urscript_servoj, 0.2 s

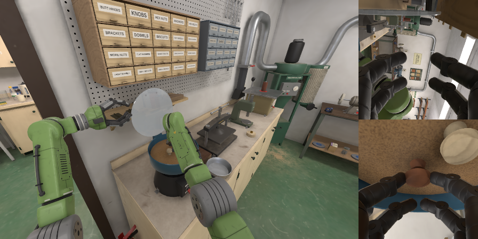R joints -22 48 46 20 135 100 84, 767 7 253, 56 -5 -83, 9 100 0, 25, tips 18 -21 146, 18 21 146, -18 10 142, -18 -10 142. L joints 27 22 63 52 107 -95 172, 672 227 499, 68 -73 0, 8 7 99, 28, tips 18 22 146, 18 -22 147, -18 -22 146, -18 22 147. Torso joints 762. Camera 127 1 729, 89 -1 -45, -1 -100 0
servoj([-0.3783, 0.8377, 0.7971, 0.3556, 2.3476, 1.7412, 1.4641]) # right
rq_move(204) # right
set_thumb([0.018, -0.021, 0.146]) # right
set_index([0.018, 0.021, 0.146]) # right
set_middle([-0.018, 0.010, 0.142]) # right
set_ring([-0.018, -0.010, 0.142]) # right
servoj([0.4704, 0.3756, 1.1077, 0.9043, 1.8634, -1.6500, 3.0056]) # left
rq_move(197) # left
set_thumb([0.018, 0.022, 0.146]) # left
set_index([0.018, -0.022, 0.147]) # left
set_middle([-0.018, -0.022, 0.146]) # left
set_ring([-0.018, 0.022, 0.147]) # left
set_torso([0.762])

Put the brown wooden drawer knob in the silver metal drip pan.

servoj([-0.3775, 0.8554, 0.8198, 0.3224, 2.3446, 1.7491, 1.4581]) # right
rq_move(234) # right
set_thumb([0.018, -0.011, 0.143]) # right
set_index([0.018, 0.008, 0.142]) # right
set_middle([-0.018, 0.008, 0.142]) # right
set_ring([-0.018, -0.008, 0.142]) # right
servoj([0.4705, 0.3720, 1.0902, 0.9255, 1.8634, -1.6500, 3.0057]) # left
set_thumb([0.018, 0.023, 0.146]) # left
set_index([0.018, -0.023, 0.147]) # left
set_middle([-0.018, -0.023, 0.147]) # left
set_ring([-0.018, 0.023, 0.147]) # left
set_torso([0.766])
